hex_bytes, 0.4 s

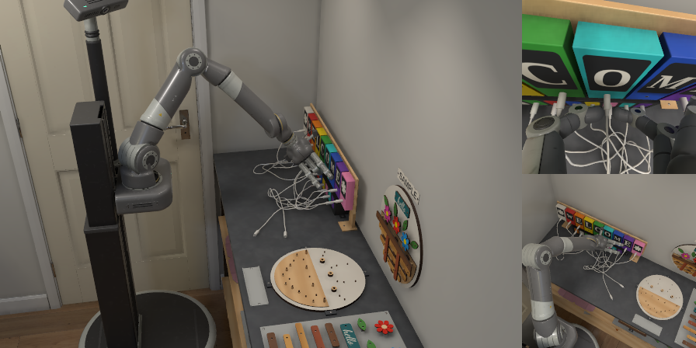R 232 1164 2018, 66 75 2, 13 -9 -99, 13, tips 0 -20 157, 30 127 155, 0 16 159, -30 122 159. Base. Camera 2144, 0 50 86, 100 1 0

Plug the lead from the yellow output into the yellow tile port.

71585754185267477BDC18008008008007DD82380081780580080E7F2800800800
